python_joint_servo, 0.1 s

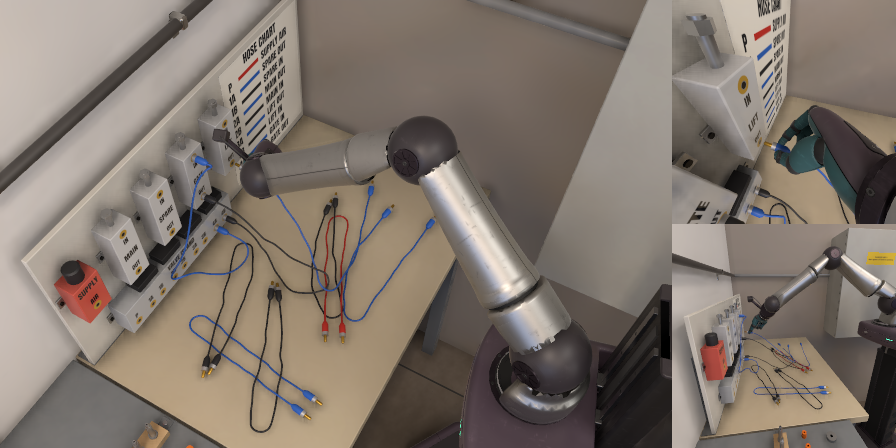R joints 34 56 20 72 96 -45 -30, 680 -358 193, 54 -14 -83, -25 -97 0, 1, tips 14 35 124, 16 58 125, 6 45 63, -10 43 56, -22 42 51. Torso joints 791. Base. Camera 245 507 1280, 16 -57 -80, -96 -27 0
arm.servo_j([0.596, 0.984, 0.352, 1.263, 1.667, -0.779, -0.522])
arm.gripper.move(0.001)
arm.move_thumb(0.014, 0.035, 0.124)
arm.move_index(0.016, 0.058, 0.125)
arm.move_middle(0.006, 0.045, 0.063)
arm.move_ring(-0.010, 0.043, 0.056)
arm.move_little(-0.022, 0.042, 0.051)
torso.move(0.791)
base.move(0.000, 0.000, 0.000)

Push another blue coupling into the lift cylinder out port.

arm.gripper.move(0.000)
arm.move_thumb(0.016, 0.049, 0.120)
arm.move_index(0.018, 0.046, 0.121)
arm.move_middle(0.006, 0.045, 0.062)
arm.move_ring(-0.011, 0.043, 0.055)
arm.move_little(-0.021, 0.041, 0.051)
